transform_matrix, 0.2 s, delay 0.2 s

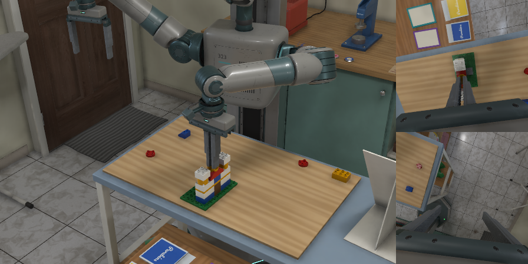R 420 -432 270, 0 0 -100, 0 -100 0, 128. L 699 137 121, 0 0 -100, -26 -97 0, 7. Base. Camera 1887 647 1009, -78 -36 -52, -41 91 -3
right matrix: 1.000 0.000 -0.002 0.420 0.000 -1.000 0.002 -0.432 -0.002 -0.002 -1.000 0.270; gripper: 0.128
left matrix: 0.965 -0.261 -0.005 0.699 -0.261 -0.965 0.001 0.137 -0.005 0.000 -1.000 0.121; gripper: 0.007
base: 0.000 0.000 0.000

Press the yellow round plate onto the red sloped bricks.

right matrix: 1.000 0.000 -0.003 0.420 0.000 -1.000 0.002 -0.432 -0.003 -0.002 -1.000 0.270
left matrix: 0.965 -0.261 -0.004 0.698 -0.261 -0.965 0.000 0.137 -0.004 0.001 -1.000 0.110; gripper: 0.008
